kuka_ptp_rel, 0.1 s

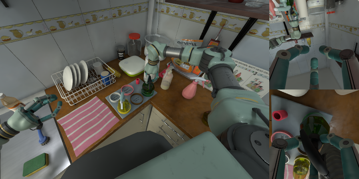R joints 85 48 -95 81 -121 94 0, 561 -338 149, 2 1 -100, -100 -9 -2, 32, tips 0 -25 147, 20 11 146, -21 11 146. L joints 12 62 -23 116 -45 31 25, 475 196 298, 50 -87 0, 80 46 -38, 26, tips 0 21 146, 18 -11 147, -18 -10 146. Torso joints 498. Base. Head -22 49. Camera 99 -30 671, 61 -25 -75, -38 -92 0

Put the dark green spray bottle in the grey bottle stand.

R: PTP_REL {A1 -0.27, A2 -0.15, A3 0.02, A4 -0.26, A5 0.00, A6 -0.27, A7 0.03}
R: GRIP(16.9)
L: GRIP(26.1)
